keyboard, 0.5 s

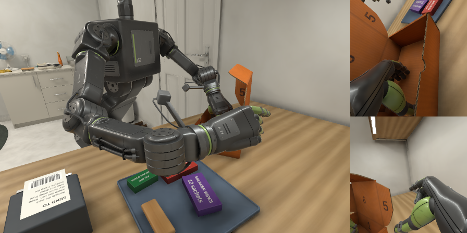R 157 186 402, 51 43 74, 79 -56 -23, 61, tips 15 -5 125, 15 99 126, 6 43 74, -10 41 66, -21 39 60. L 164 332 683, 14 99 2, -23 1 97, 74, tips 12 -1 124, 21 -94 125, 4 -87 125, -12 -90 121, -27 -91 109. Base. Camera 349, -1 38 93, 100 3 0

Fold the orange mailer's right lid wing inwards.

R> d36 f24 s8 i13 e6 j15 x1 L> x15
